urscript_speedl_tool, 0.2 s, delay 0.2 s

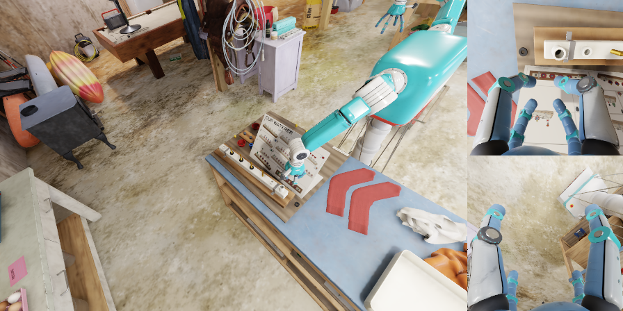R 899 590 1384, -1 100 0, -79 -1 -62, 126, tips 0 -73 123, 72 0 123, 0 72 123, -72 0 123. L 171 828 497, -1 100 2, -100 -1 1, 38, tips 0 25 123, 25 0 123, 0 -26 123, -25 0 123. Base. Camera 1849, -11 78 62, 99 14 0

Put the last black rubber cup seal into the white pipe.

speedl(in_tool([0.003, 0.000, 0.001, 0.00, 0.00, 0.00]), a=5) # right
rq_move(0) # right
set_thumb([0.000, 0.000, 0.000]) # right
set_index([0.000, 0.000, 0.000]) # right
set_middle([0.000, 0.000, 0.000]) # right
set_ring([0.000, 0.000, 0.000]) # right
speedl(in_tool([0.003, -0.002, 0.000, 0.00, 0.00, 0.00]), a=5) # left
rq_move(179) # left
set_thumb([0.000, 0.000, 0.000]) # left
set_index([0.000, 0.000, 0.000]) # left
set_middle([0.000, 0.000, 0.000]) # left
set_ring([0.000, 0.000, 0.000]) # left
set_base([-0.063, 0.001, 0.02])
